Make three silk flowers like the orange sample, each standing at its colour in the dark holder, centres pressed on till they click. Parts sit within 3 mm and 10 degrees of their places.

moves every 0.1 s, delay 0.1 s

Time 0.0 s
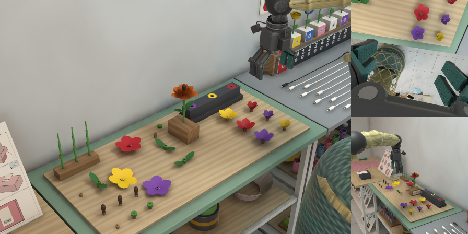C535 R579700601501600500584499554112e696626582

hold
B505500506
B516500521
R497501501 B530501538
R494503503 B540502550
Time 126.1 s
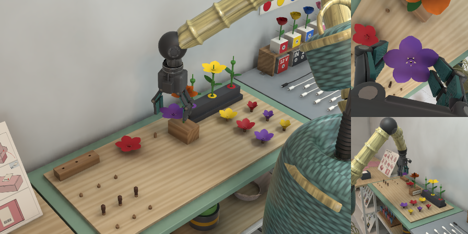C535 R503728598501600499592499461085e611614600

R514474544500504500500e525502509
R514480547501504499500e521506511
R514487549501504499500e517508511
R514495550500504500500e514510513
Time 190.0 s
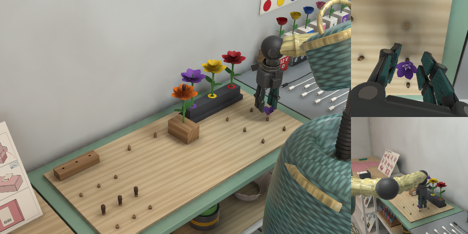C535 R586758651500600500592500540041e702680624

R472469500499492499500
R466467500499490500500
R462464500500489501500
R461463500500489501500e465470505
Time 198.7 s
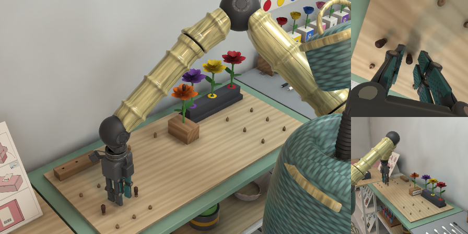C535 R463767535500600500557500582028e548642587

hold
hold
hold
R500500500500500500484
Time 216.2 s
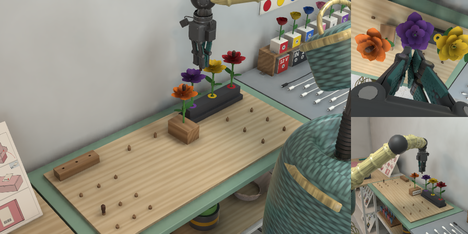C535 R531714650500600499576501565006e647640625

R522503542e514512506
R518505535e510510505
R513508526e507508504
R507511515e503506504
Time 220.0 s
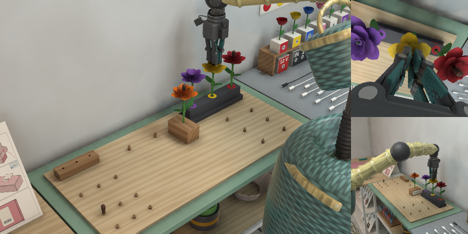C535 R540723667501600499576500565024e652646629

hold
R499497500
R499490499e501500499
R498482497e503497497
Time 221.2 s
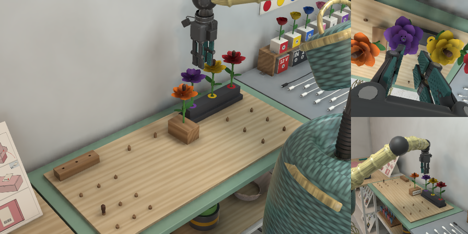C535 R525716644501600500576499565028e640637624

R472500454e474487492
R472501454e473488491
R471502454e470489490
R471505454e469491490
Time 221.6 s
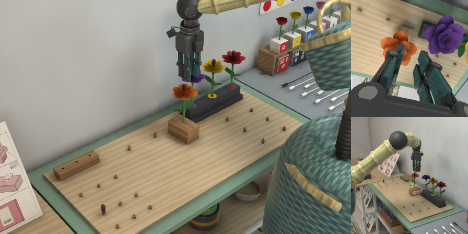C535 R511717621501600500576499565028e628631619

R471509454e467492490
R472513456e466493490
R473516457e465495490
R473517457e464497489
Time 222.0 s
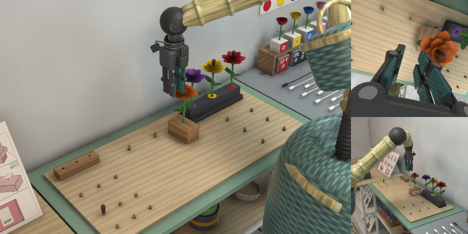C535 R500721604501600500576499565028e612628615

R473518457e463498488
R473518456e462499487
R473518456e461500485
R473518457e461501484
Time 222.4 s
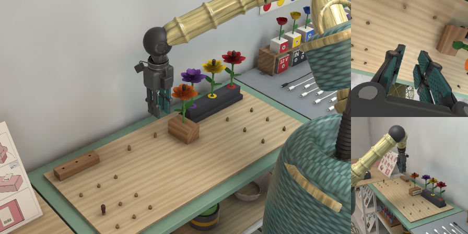C535 R488729585501600500576499565028e595627608

R473517457e460502483
R472517457e460503481
R473518457e460504479
R473519457e461506478
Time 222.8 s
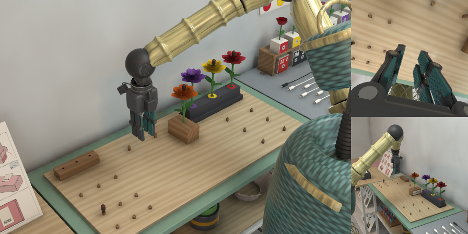C535 R475737564501600500576499565028e577628599

R473519457e461507478
R473519457e461509477
R474520458e462510475
R474521459e463512474
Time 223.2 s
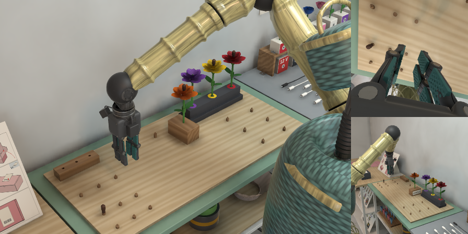C535 R465745548501600500576499565028e560632589

R474521460e465513474
R476521462e467514475
R480520468e472513479
R485518477
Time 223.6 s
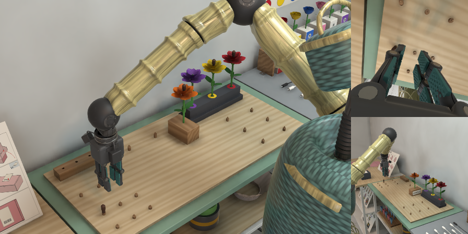C535 R454754530501600500576499565028e545638578

R492518487
R496516495
R499509499
hold
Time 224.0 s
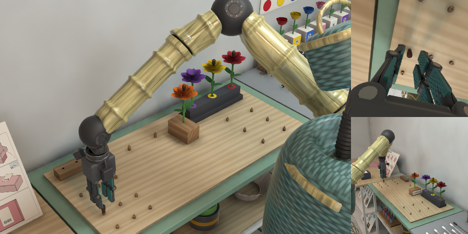C535 R451762525501600500576500565028e541641574

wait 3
R500500500
hold
hold
R500507501
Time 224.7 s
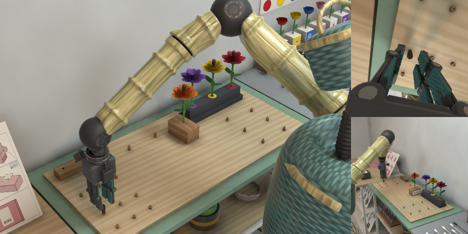C535 R451762525500600500576500565028e541641575

R501513501
R501514500
R500510500e496507502
R500505500
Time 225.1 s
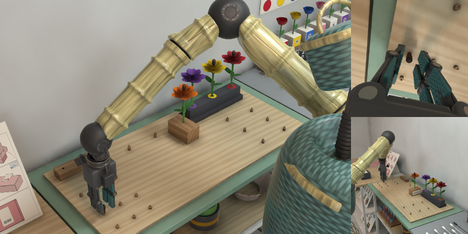C535 R451767526501600500576500565028e539643575

hold
R500500500
R500500499500500500488
R500500500
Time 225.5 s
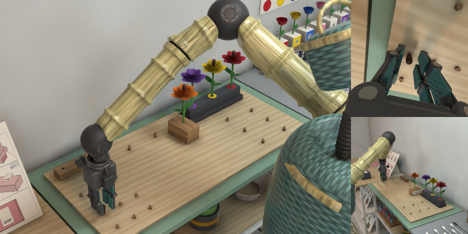C535 R451767526500600500576500565025e539644575

hold
hold
R500500500500500500484
hold
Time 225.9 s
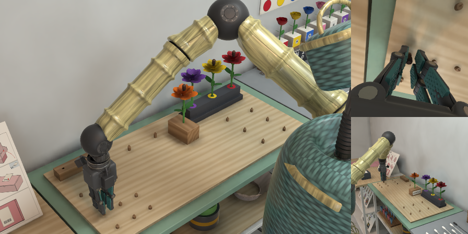C535 R451767526501600500576500565007e539644575

hold
hold
hold
hold
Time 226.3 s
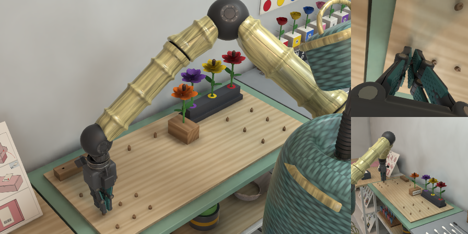C535 R451767526501600500576500565006e539644575

R500490500
R501480502
R505475508
R510477516e518489514
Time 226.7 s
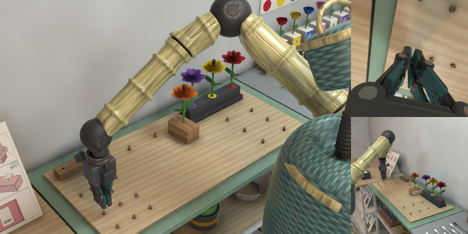C535 R453759528500600500576500565006e542640576

R515478527e524490522
R519478534e529488525
R522477539e533487526
R523477541e535488525
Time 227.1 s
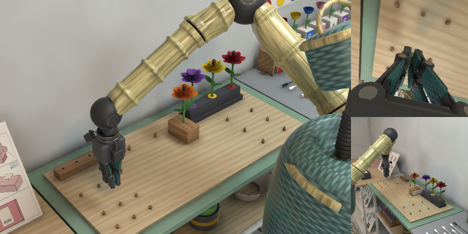C535 R461750543500600499576500565006e555634586

R523476542e536489525
R523476542e537490524
R523476543e537492523
R524478543e538493522
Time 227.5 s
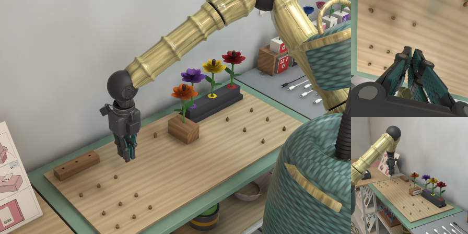C535 R470740560500600499576501565006e572630597

R524479543e537495521
R524480544e537496520
R524481544e537498518
R524482544e536499517
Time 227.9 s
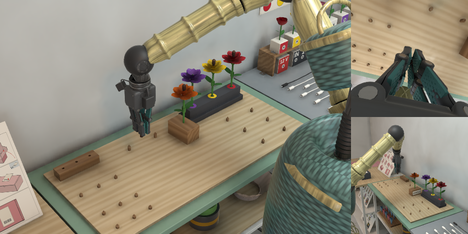C535 R480732579500600499576501565006e589628606

R524483545e536500516
R524482545e535501515
R525482544e535502514
R525482544e534503512
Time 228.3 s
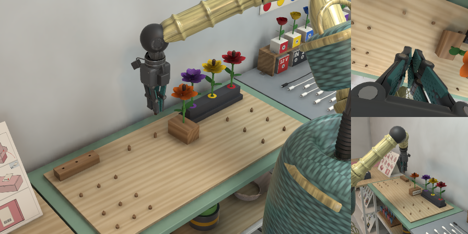C535 R491724598500600499576500565006e605629613

R524482544e532504511
R524483544e531504510
R524485545e529505510
R525488546e528507510
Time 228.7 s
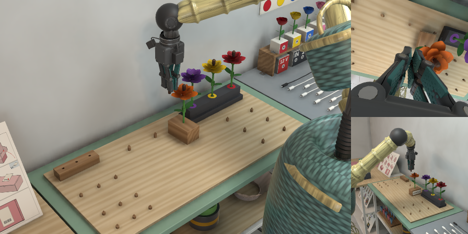C535 R504716620500600499576500565006e619631618

R525492547e527509510
R525496546e525510509
R524499544e522511509
R523501541e519511508
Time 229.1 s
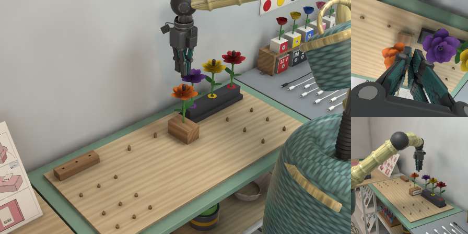C535 R513715638500600499576501565006e631636623

R519504535e515509507
R514507526e510508506
R507511514e505507505
R503514506
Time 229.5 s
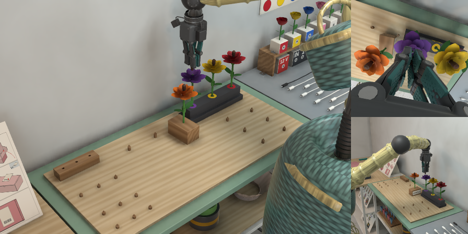C535 R520718650500600499576500565006e636640626

R500509502
hold
R500499499
hold
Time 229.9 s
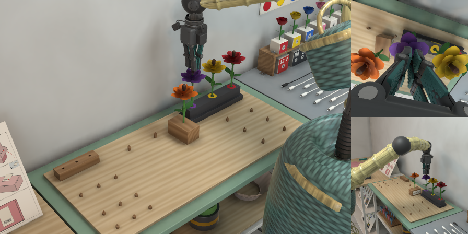C535 R520720650501600499576500565006e635640626

hold
hold
R499503499
R499506499
R499507499
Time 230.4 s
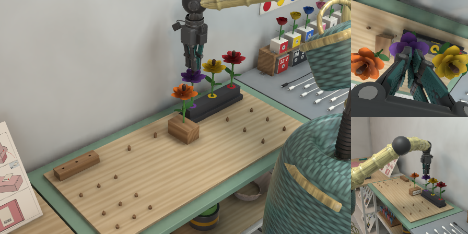C535 R520721650501600499576500565006e635641626

R500505499
R500502499
hold
hold
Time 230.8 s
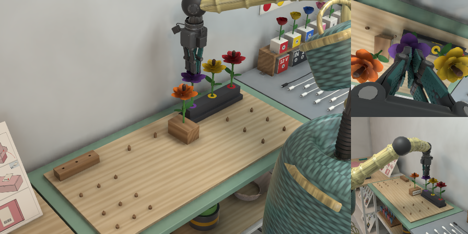C535 R520723650501600499576500565006e635641627

hold
R500502500
R500505500
R500506499
R500508499
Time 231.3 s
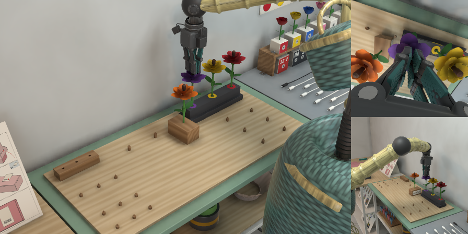C535 R520723650500600499576500565006e635641627

hold
hold
R500504501
R500501500
R500499500
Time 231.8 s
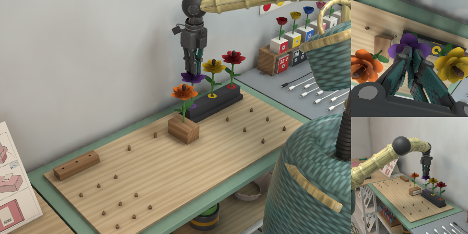C535 R520723650501600499576500565006e635641627

R500497500
R499496499
hold
hold
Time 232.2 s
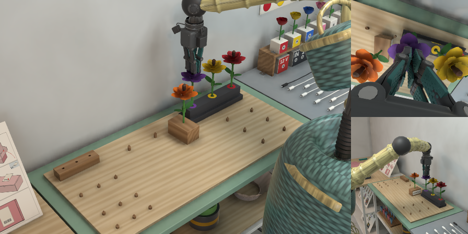C535 R520723650501600499576500565006e635640626

R500500500
hold
R500502499
R500503499e501504503
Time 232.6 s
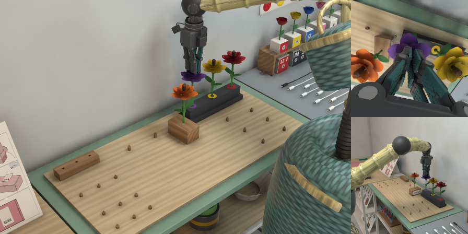C535 R520723650501600499576500565006e635641626

hold
R500500500500500500518
hold
hold
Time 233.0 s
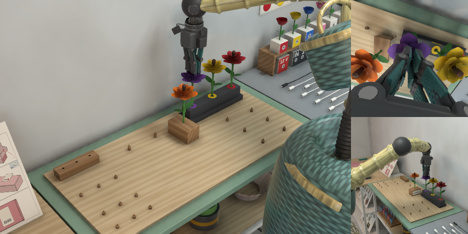C535 R520723650501600499576500565022e635641627

hold
R500499500
R500490499
R501479498500500500526
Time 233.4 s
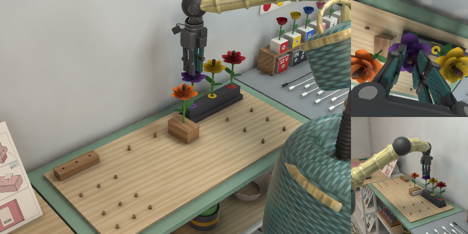C535 R520722650501600499576500565024e635641627

R505470492
R509466487e514490492
R514465483e518490491
R515468481e519489491
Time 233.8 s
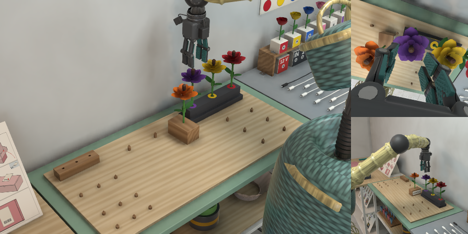C535 R523710647500600500576500565050e641636623

R512475484
R508483489
R504493495
hold
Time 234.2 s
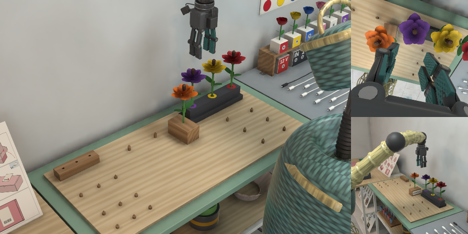C535 R528700641501600500576500565050e646633620

hold
hold
R499499499
hold
hold
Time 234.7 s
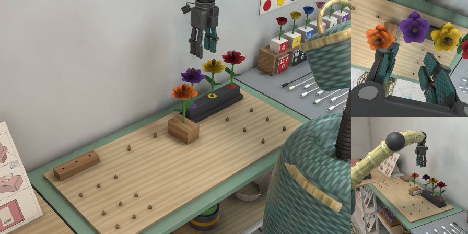C535 R528700641501600499576500565050e645633620

R499499499
hold
hold
hold
hold
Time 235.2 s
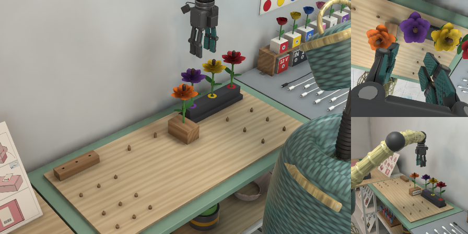C535 R527700640501600499576500565050e645633620

hold
hold
hold
hold
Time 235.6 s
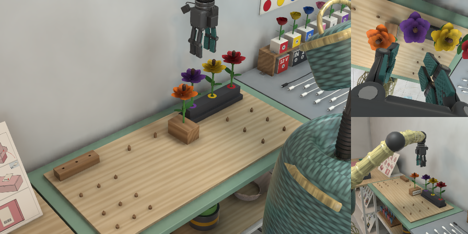C535 R527700640501600499576500565050e645633620

hold
hold
hold
hold
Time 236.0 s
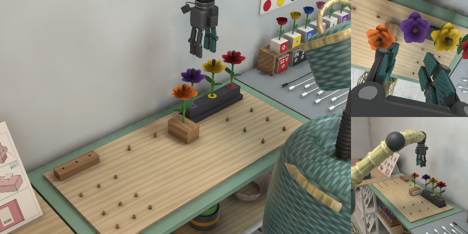C535 R527700640501600499576500565050e645633620

done
